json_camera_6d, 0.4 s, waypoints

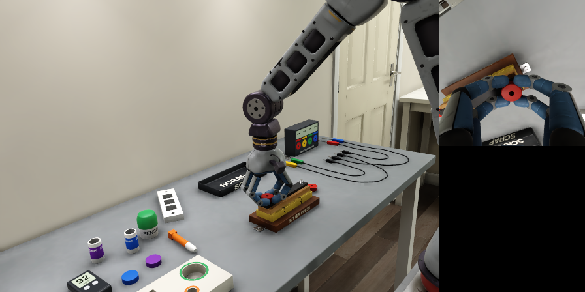R 122 143 907, 8 95 31, -94 17 -29, 6, tips 18 -11 129, 18 10 129, -18 10 128, -18 -11 129. Base. Camera 483, -7 -95 -30
{"arm": {"position": [0.122, 0.143, 0.907], "rotation": [0.324, 0.265, -0.908, -0.943, 0.171, -0.286], "gripper": 0.006, "thumb": [0.018, -0.011, 0.129], "index": [0.018, 0.010, 0.129], "middle": [-0.018, 0.010, 0.128], "ring": [-0.018, -0.011, 0.129]}, "base": [0.000, 0.000, 0.000]}

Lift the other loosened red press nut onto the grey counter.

{"arm": {"position": [0.122, 0.141, 0.907], "rotation": [0.939, 0.030, -0.343, -0.335, 0.311, -0.890], "gripper": 0.003, "thumb": [0.018, -0.010, 0.128], "index": [0.018, 0.009, 0.127], "middle": [-0.018, 0.008, 0.127], "ring": [-0.018, -0.008, 0.127]}, "base": [0.000, -0.001, 0.000]}
